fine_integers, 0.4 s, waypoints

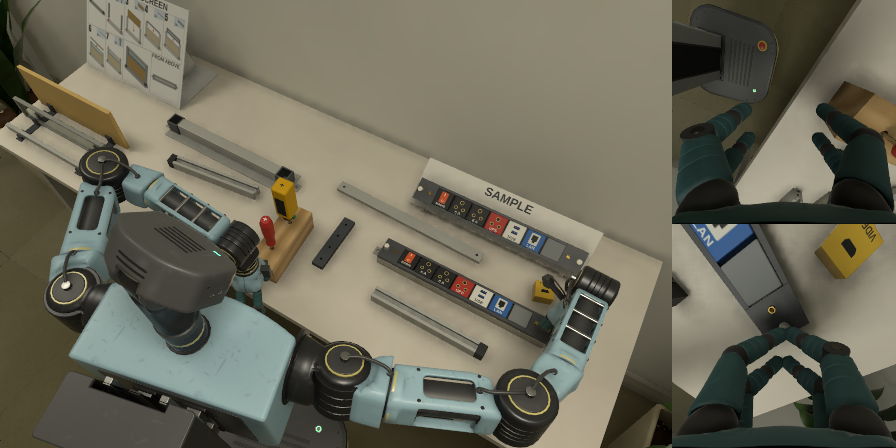R 391 -622 788, 1 0 -100, 71 -70 0, 0, tips 18 -4 130, 19 8 132, -19 5 131, -19 -8 131. L 277 43 810, 0 -1 -100, 96 27 0, 66, tips 19 41 131, 19 -41 131, -19 -41 131, -19 41 131. Base. Camera -153 -324 1902, 51 19 -84, 30 -95 -3
39051,-62221,78789,28949,12159,110,0,1843,-383,13015,1857,762,13164,-1857,451,13110,-1857,-781,13108,27675,4299,80962,18951,25020,-90,6649,1864,4130,13139,1857,-4139,13112,-1857,-4147,13109,-1857,4121,13111,0,0,0

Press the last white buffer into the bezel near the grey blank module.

39115,-62209,77237,28960,12166,1,0,1833,2355,11019,1857,-3460,9550,-1857,-3612,9521,-1857,3260,9715,27742,4241,80939,18964,25037,-94,6639,1863,4125,13143,1857,-4109,13111,-1857,-4118,13108,-1857,4117,13109,-5,-12,0
